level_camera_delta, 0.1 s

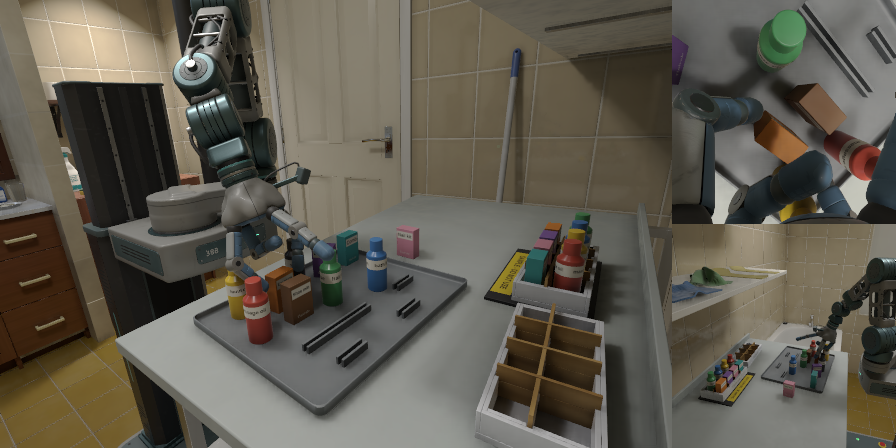R -110 245 536, 31 94 -17, -63 7 -77, 58, tips 0 -38 157, 126 0 136, 0 39 157, 24 0 99. Base. Camera 315, -2 30 95, 100 6 0

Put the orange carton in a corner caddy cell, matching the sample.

R500502500500500500501t500500500i501500500m500501500r500500500 B500500500
